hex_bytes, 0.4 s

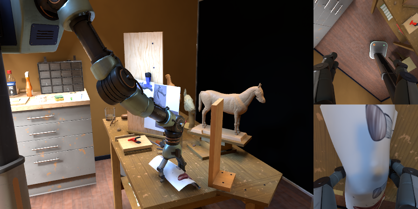R 53 550 914, -4 100 -3, 81 5 59, 77, tips 0 -47 145, 12 48 147, -12 47 147. L -686 -24 1292, 0 100 0, 90 0 -43, 126, tips 0 75 145, 12 -74 147, -12 -74 147. Camera 1353, 0 25 97, 100 1 0

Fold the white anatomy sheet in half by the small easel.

8007BC80F80080080053C8007B480B80084080280084E801800800800800800800000800800800800800800800800800
